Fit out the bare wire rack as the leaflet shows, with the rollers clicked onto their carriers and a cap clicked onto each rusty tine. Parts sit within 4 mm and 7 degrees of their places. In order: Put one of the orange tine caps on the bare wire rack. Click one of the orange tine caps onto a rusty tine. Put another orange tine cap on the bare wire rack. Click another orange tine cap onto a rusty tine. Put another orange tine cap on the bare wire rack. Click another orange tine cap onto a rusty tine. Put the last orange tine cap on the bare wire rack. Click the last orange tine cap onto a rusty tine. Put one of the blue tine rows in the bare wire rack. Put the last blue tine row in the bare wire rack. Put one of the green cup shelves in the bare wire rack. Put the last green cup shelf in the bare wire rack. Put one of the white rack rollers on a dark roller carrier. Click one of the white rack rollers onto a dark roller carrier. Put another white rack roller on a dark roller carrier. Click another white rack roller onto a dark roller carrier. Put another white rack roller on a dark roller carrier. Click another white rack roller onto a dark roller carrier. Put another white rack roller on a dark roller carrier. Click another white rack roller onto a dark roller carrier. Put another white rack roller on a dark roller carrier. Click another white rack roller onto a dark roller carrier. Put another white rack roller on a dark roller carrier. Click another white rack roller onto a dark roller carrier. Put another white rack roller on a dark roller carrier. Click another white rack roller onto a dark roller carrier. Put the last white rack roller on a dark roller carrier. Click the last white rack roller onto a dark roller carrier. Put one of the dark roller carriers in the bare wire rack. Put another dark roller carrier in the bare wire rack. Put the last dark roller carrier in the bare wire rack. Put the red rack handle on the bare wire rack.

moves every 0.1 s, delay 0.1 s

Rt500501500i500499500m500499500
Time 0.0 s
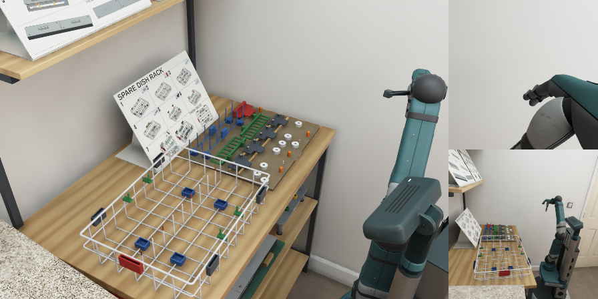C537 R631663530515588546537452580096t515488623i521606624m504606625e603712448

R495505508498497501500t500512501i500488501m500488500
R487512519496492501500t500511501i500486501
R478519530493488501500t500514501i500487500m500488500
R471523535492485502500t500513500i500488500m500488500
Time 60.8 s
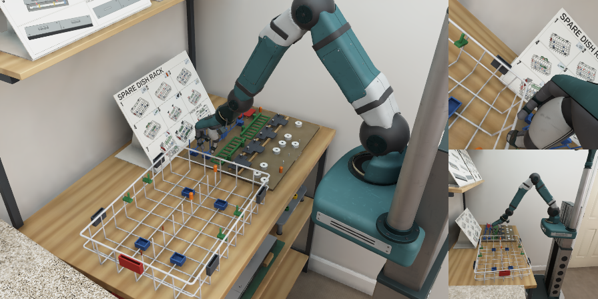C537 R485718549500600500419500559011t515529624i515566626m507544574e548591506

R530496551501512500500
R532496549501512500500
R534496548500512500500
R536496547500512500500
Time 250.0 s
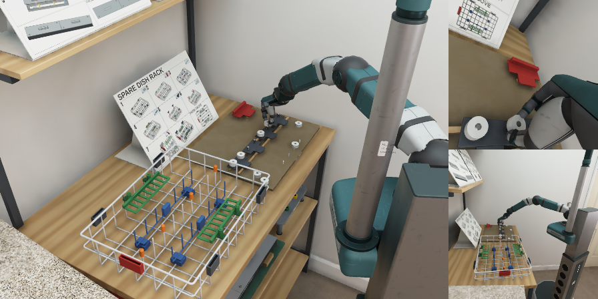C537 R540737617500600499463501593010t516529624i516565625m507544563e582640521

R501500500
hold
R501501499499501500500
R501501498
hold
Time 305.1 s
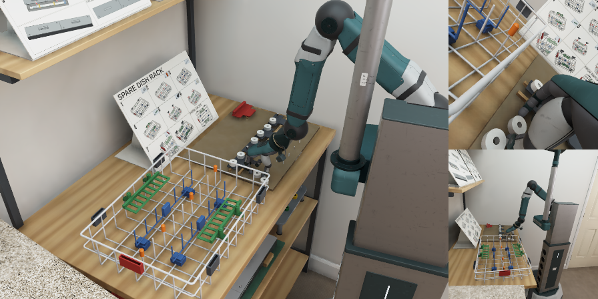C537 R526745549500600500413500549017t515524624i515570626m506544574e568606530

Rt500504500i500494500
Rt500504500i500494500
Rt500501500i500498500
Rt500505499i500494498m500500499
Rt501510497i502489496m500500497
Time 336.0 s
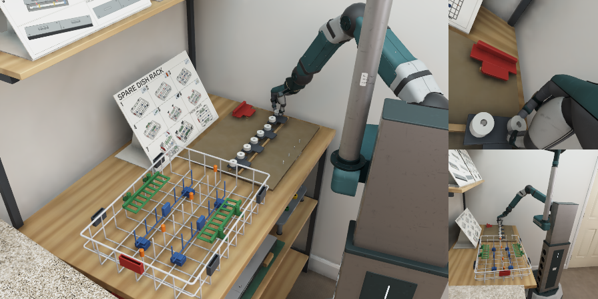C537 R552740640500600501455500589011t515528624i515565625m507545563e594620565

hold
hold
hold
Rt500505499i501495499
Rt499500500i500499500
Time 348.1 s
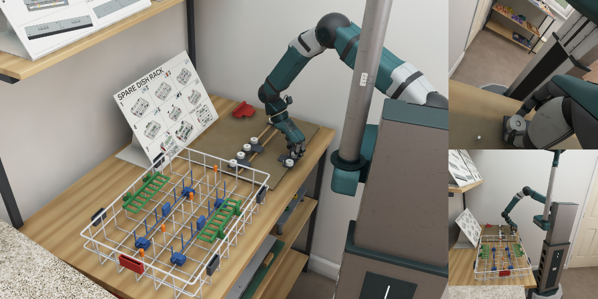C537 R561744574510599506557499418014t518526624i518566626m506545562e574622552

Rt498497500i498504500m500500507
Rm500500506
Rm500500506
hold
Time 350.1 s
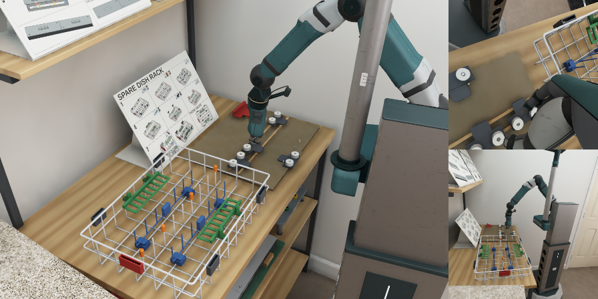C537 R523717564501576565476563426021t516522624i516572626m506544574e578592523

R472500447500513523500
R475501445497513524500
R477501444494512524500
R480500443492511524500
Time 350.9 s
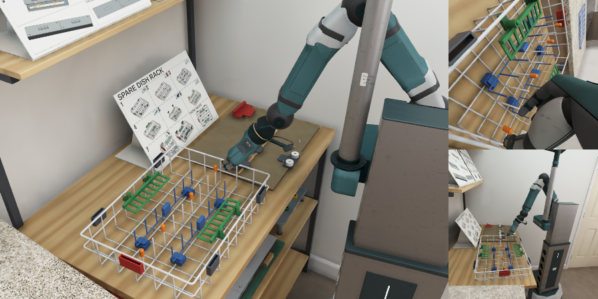C537 R504716523475577559423521440021t516522624i516572626m506544574e577589505

hold
hold
R500501498500500500500
hold
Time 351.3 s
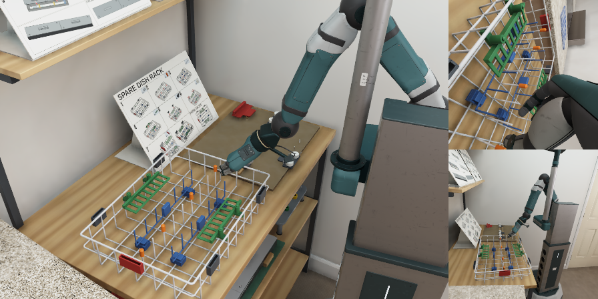C537 R502716517470578555420511441021t516522624i516572626m506544574e575589503

hold
B494500500
B482500500
B469500497
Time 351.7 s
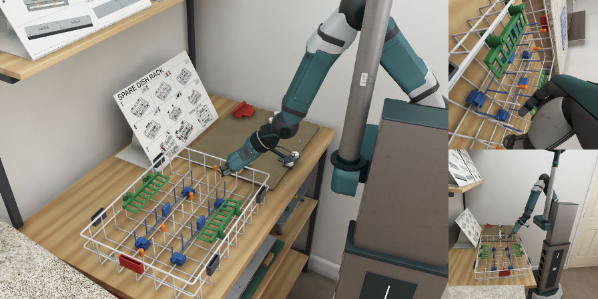C537 R502717516470578555420511441021t516522624i516572626m506544574e575590502

B457501492
B447501490
R501499501 B439502492
B435502493
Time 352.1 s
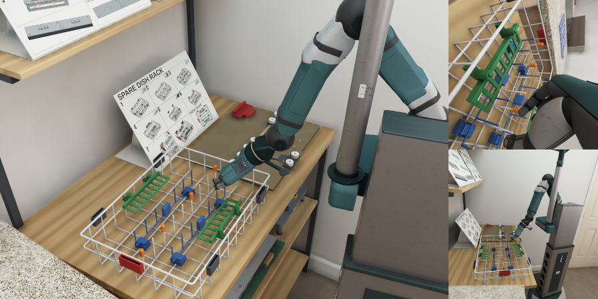C537 R497717499469578555421511440021t516522624i516572626m506544574e569590486

B432502494
R500500500 B433502496
B436502497
B442502499
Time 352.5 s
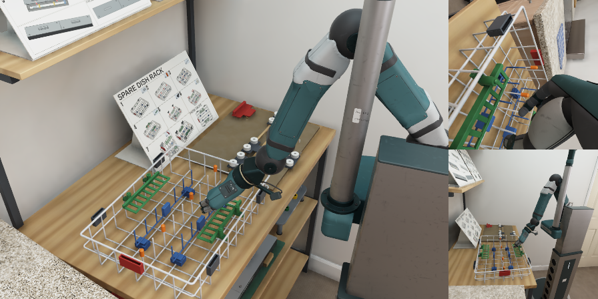C537 R488716475470578555420511441021t516522624i516572626m506544574e561589461

B450502500
B460501502
B473501503
B487501502
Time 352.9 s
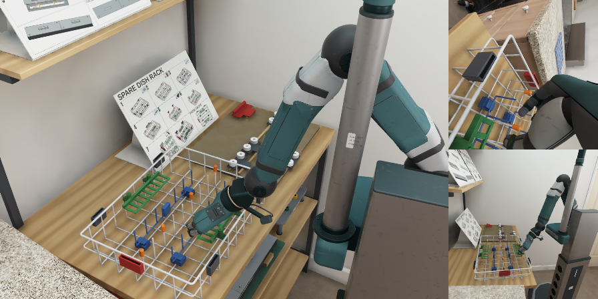C537 R481716456470578556419511442021t516522624i516572626m506544574e554590441

B500501497
B511501487
B521501473
R501500501 B531500458
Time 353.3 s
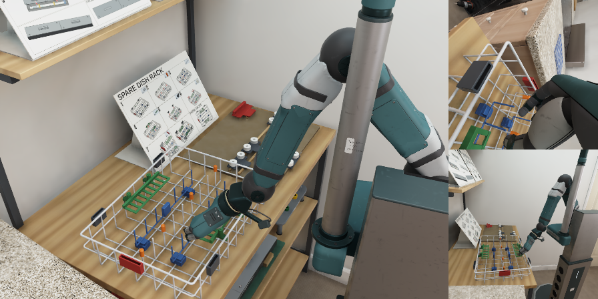C537 R481716455471578556419511442021t516522624i516572626m506544574e553590440

R501500502 B540499444
B548498433
B554498427
R501499500 B558497420
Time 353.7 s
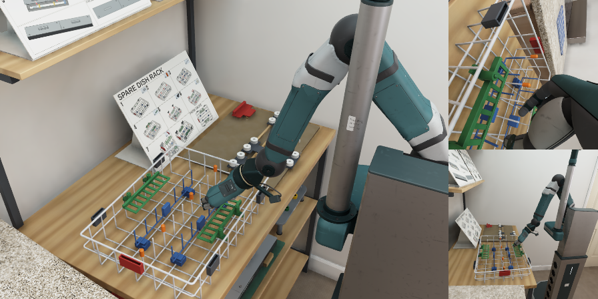C537 R493717486479578559412511454021t516522624i516572626m506544574e563590460

B560496416
B561496414
R501500500 B561496417
B558496420
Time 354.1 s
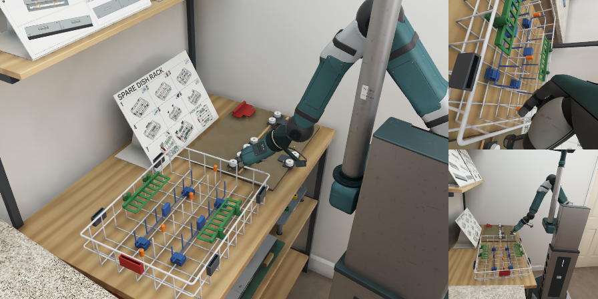C537 R522716530492578563404511475021t516522624i516572626m506544574e584589490

B553496426
B546497436
R499499498 B538497448
B530498460
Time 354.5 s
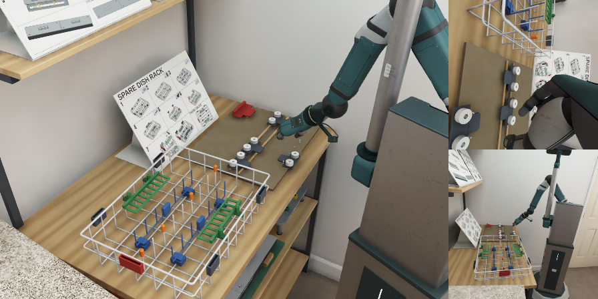C537 R555717564505578563401511495021t516522624i516572626m506544574e608590511

B520499474
R499500499 B509499489
hold
hold
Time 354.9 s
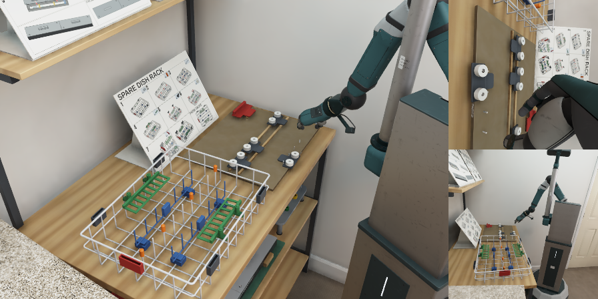C537 R571716575510578562401511503021t516522624i516572626m506544574e619589519

R500500500
hold
hold
hold
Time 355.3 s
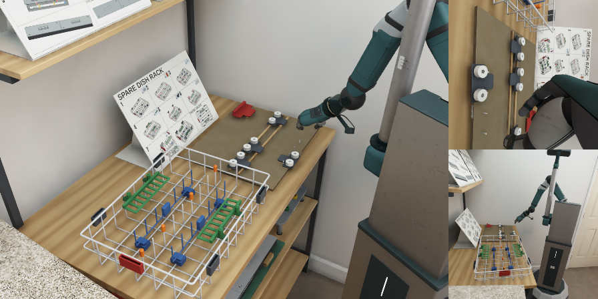C537 R571716575510578562401511503021t516522624i516572626m506544574e619590519

R498506498500503506500 B500500500
R497512496500507512500
R496516494500508515500
R496516494499508516500
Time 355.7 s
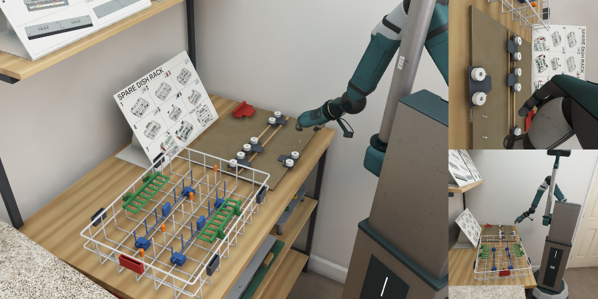C537 R570719574507578562400503508021t516522624i516572626m506544574e617592520

R496516494499508517500
R497516494499507517500
R497516494499507517500
R496516494499506517500
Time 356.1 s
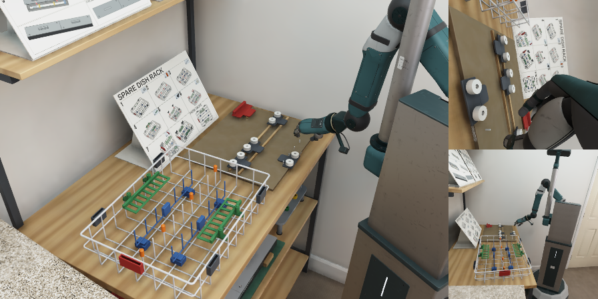C537 R567725572495580560404480519021t516522624i516572626m506544574e610600526

R496516494498506517500
R497516494498505517500
R497517494498505517500
R497517494498504518500
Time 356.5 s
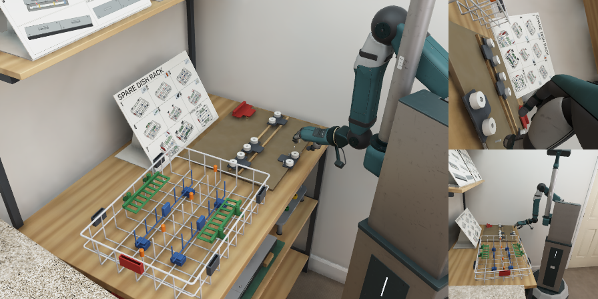C537 R565732569481579559413459528021t516522624i516572626m506544574e604612531

R496516494498503518500
R497516494498503518500
R497516494498502517500
R498515494498502515500
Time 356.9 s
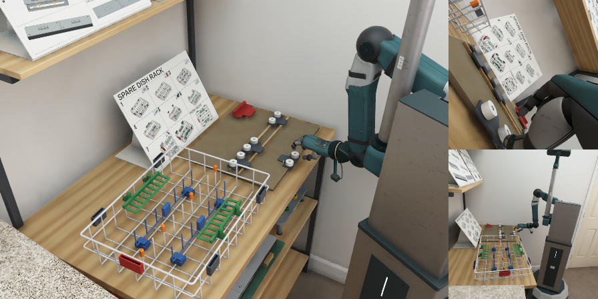C537 R563738567465574558428440534021t516522624i516572626m506544574e598627536

R499509496498501510500
hold
hold
R500500500
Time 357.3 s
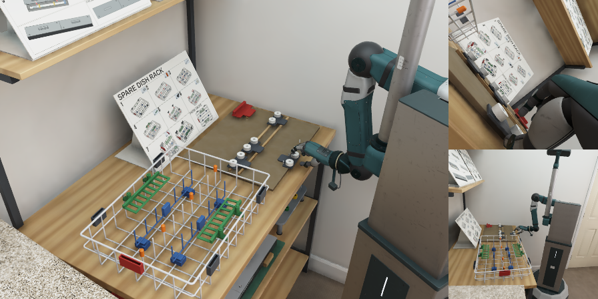C537 R563742565455569557438430537021t516522624i516572626m506544574e596637537

Rt499506500i499494500
Rt499511500
Rt500507500i500494500
Rt500504500i500494500
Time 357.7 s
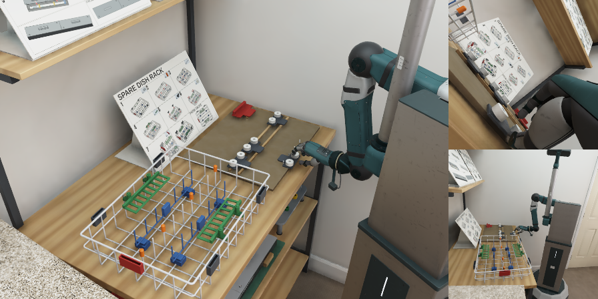C537 R563742565456569557438430537011t515529624i515567626m506544574e596637537

Rt501502499i501495499
Rt501511497i502487496m500500498
R500500500t500503499i501494498m499500500
R499504501t501511497i502488496m500500498
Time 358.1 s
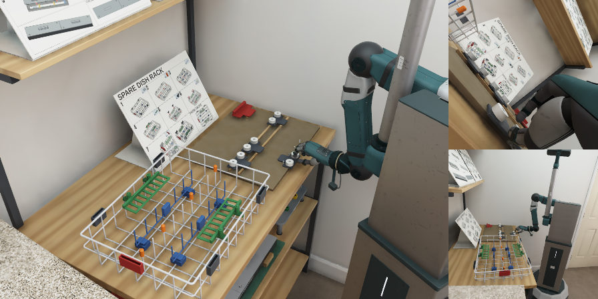C537 R563742565456569557438430537000t516536623i516556624m506544573e596637537

R498508503501500499500t502517493i503483493m500500497
R497510503t499494502i498507503m500500501
R497510503t499492503i498511504
R496508503
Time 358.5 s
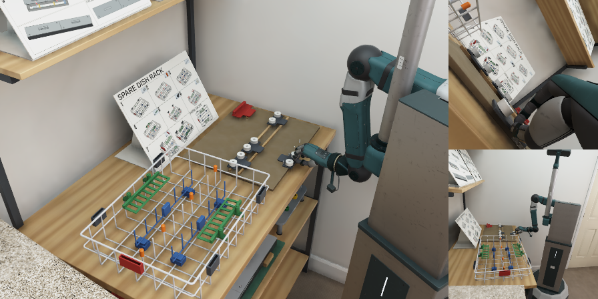C537 R562745566456569557438431536000t516540622i517552623m506544572e595640538

R495505504t500495502
R495502503t500497501
R494501504500500501500t501496501
R495501504501500501500
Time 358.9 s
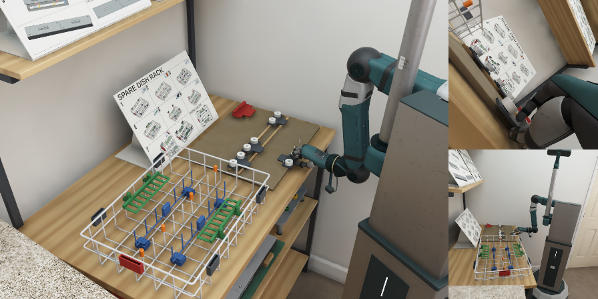C537 R561747567456569557437431536004t514533624i516561626m506544574e595641538

R496500503501500502500
R500498500501500502500
R500497499502500502500t502496501
R500497499502500502500
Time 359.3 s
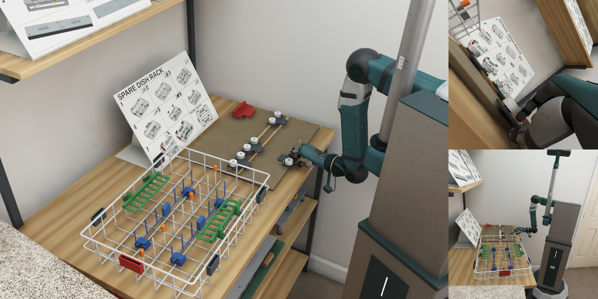C537 R559746568454567558439429535006t515532625i516561626m506544574e595642538

R500497500501500502500
R500497500501500502500t500500499
R500497500501500502500t500502500
R500498499502500502500t499503500
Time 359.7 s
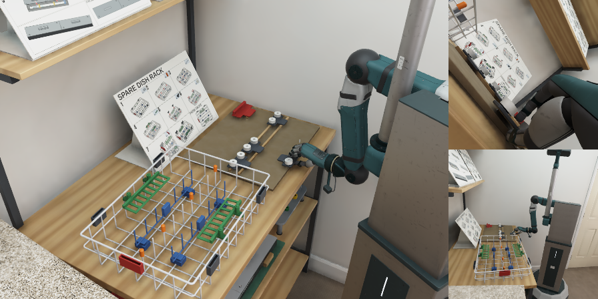C537 R559745568453565559441426533008t516529625i516561626m506544574e595643538

R501498500502500502500t499503500
R500497500501500503500
R500497500501500503500
R500498500501500502500t500502499
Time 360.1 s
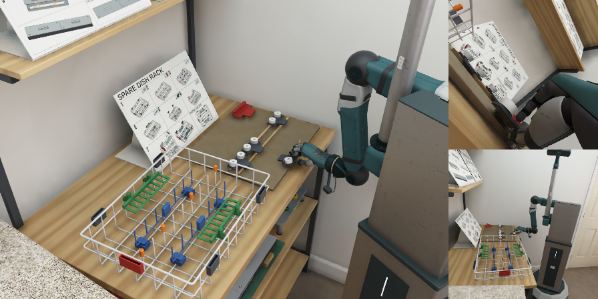C537 R559744568450562560444424532006t515531625i516561626m506544574e595644538

R500498500501500502500
R500497500501500502500
R500498500502500502500
R500498500502500502500t499500500
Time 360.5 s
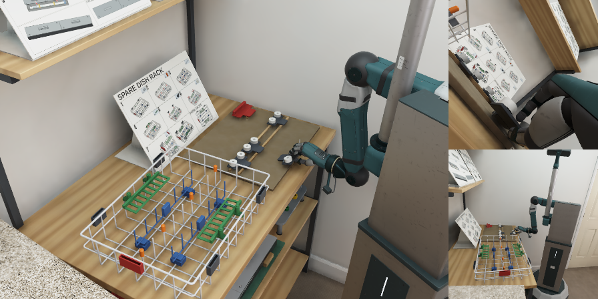C537 R559743568449560562446422531004t515533624i516561626m506544574e595645538

R499498501
R496499502500500501500
R494500503
R494500503t500499500
